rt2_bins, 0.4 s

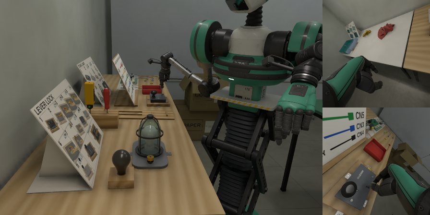R -192 -624 117, 2 5 -100, -71 -71 -5, 0, tips 15 39 124, 16 53 125, 6 45 63, -10 42 56, -22 41 51. L 459 258 240, 0 0 -100, -100 0 0, 15, tips 15 -26 125, 15 -68 126, 6 -43 74, -10 -40 66, -21 -39 59. Base. Camera 1096 363 488, -76 -58 -31, -62 79 4

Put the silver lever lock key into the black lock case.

0 128 127 124 129 126 128 255 128 128 128 128 128 128 128 128 128 128 128 128 128 128 128 128 128 128 128 128 128 214 128 128 128 128 128 128 128 128 128 128 128 128 128 128 128 128 128 128
